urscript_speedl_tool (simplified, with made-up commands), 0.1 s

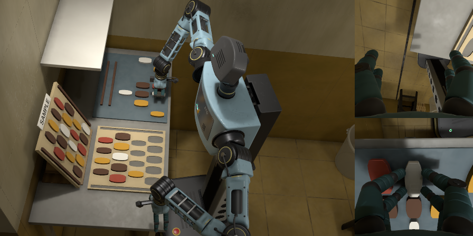R 81 1591 1307, 0 100 0, -2 0 -100, 24, tips 19 -20 130, 19 20 131, -19 20 131, -19 -20 131. L 88 1457 588, 0 100 0, -20 0 98, 112, tips 19 66 131, 19 -66 131, -19 -66 131, -19 66 131. Base. Camera 1628, 9 81 58, 99 -11 0

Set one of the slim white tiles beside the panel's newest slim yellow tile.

right: speedl(in_tool([-0.037, 0.143, -0.046, 0.00, 0.00, 0.00]), a=5)
right: rq_move(235)
right: set_thumb([0.000, 0.000, 0.000])
right: set_index([0.000, 0.000, 0.000])
right: set_middle([0.000, 0.000, 0.000])
right: set_ring([0.000, 0.000, 0.000])
left: speedl(in_tool([0.000, 0.000, 0.000, 0.00, 0.00, 0.00]), a=5)
left: rq_move(0)
left: set_thumb([0.000, 0.000, 0.000])
left: set_index([0.000, 0.000, 0.000])
left: set_middle([0.000, 0.000, 0.000])
left: set_ring([0.000, 0.000, 0.000])
set_base([0.000, 0.000, 0.00])
